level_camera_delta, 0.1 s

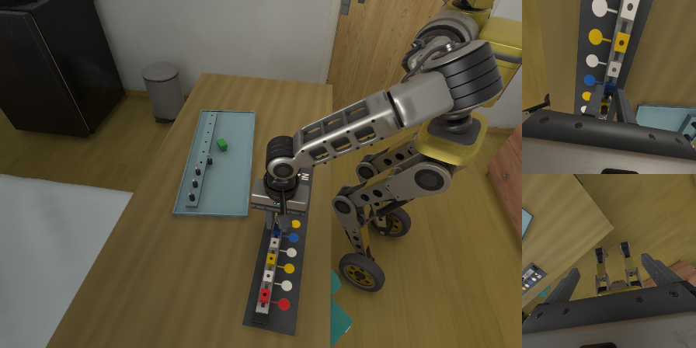R 286 341 1027, 0 100 0, 59 0 81, 110. L 43 593 398, 0 100 0, -98 0 20, 24. Base. Camera 641, 1 73 68, 100 -1 0

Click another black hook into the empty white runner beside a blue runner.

R500500500 L500481500500499500500 B500500500
